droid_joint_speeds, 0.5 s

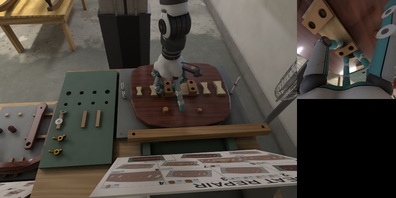R joints -21 49 111 1 19 111, 501 172 916, 1 1 -100, 0 -100 -1, 41, tips 0 -28 147, 109 -35 133, 17 23 147, -17 23 147, -108 -35 134. Torso joints 867. Base. Camera 958 70 1435, -61 4 -79, 6 100 1

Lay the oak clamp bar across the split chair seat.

[0.00, -0.08, 0.04, 0.00, 0.04, 0.00, 0.74, 0.000, 0.000, 0.000, 0.001, 0.000, -0.002, 0.000, 0.000, 0.000, 0.000, 0.000, 0.000, -0.006, -0.001, -0.006, 0.000, 0.000, 0.000, 0.000]
